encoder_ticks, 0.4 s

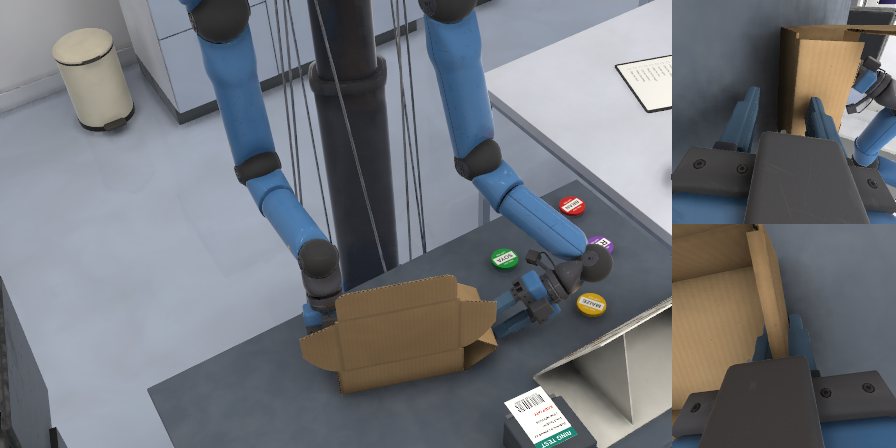R joints -26 -1 98 -6 -77 16, 477 -48 23, 37 6 -93, 17 -99 0, 13. L joints 39 7 75 58 -108 -29, 429 270 49, 22 -86 -45, -5 -47 88, 50. Torso joints 704. Base. Camera 1525 112 1412, -72 -8 -69, -1 99 -11
1752,2041,3166,1976,1173,2235,13,2496,2126,2900,2709,821,1716,50,704,0,0,2048

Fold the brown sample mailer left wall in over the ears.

1755,2042,3153,1983,1183,2233,7,2479,2111,2926,2726,838,1728,50,703,0,0,2048
